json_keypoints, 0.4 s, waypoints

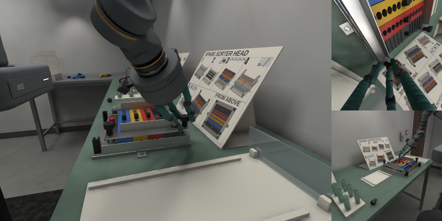R 517 -28 81, 46 46 -76, -35 88 32, 36. Base. Camera 374 -453 248, 21 93 -30, 97 -23 -2
{"arm": {"points": [461.6, -83.0, 172.5, 526.3, -52.2, 72.2, 506.8, -3.1, 90.3]}, "base": [0.0, 0.0, 0.000]}

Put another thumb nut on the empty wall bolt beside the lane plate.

{"arm": {"points": [447.3, -81.2, 196.2, 513.2, -52.5, 95.4, 491.8, 1.0, 115.0]}, "base": [0.0, 0.7, 0.000]}
